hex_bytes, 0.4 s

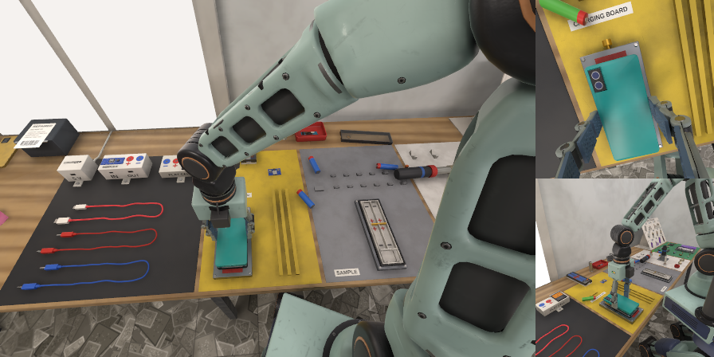R -89 538 247, 0 100 1, 100 0 7, 72. Base. Camera 595, 0 79 61, 100 0 0

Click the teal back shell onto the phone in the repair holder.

7FE7F7808800800800910800800800
